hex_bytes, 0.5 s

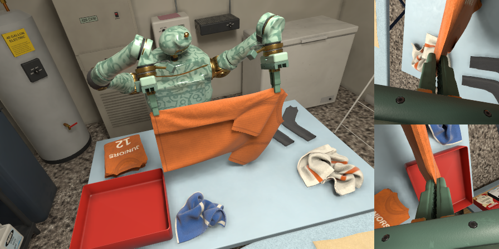R -161 425 662, 8 92 -38, 16 -39 -91, 3. L 264 428 732, 7 93 -37, -16 38 91, 5. Base. Camera 1584, -7 60 80, 99 12 0

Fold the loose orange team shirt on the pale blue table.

7FC87D6CD77C7F97F9FFF7F87876CB88C7F77F4F0B800800800
